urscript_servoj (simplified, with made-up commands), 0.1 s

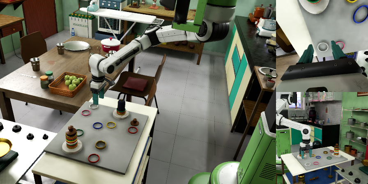R joints 42 70 -112 97 66 -73 64, 826 19 75, -1 0 -100, 1 100 0, 60. Torso joints 520. Base. Camera 335 1036 817, 22 -83 -52, -95 -30 8
servoj([0.7303, 1.2172, -1.9627, 1.7015, 1.1583, -1.2676, 1.1141])
rq_move(92)
set_torso([0.520])
set_base([0.000, 0.000, 0.0000])

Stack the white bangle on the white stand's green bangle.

servoj([0.6751, 1.2057, -1.9470, 1.5844, 1.1790, -1.2352, 1.0548])
set_base([0.000, 0.000, 0.0001])
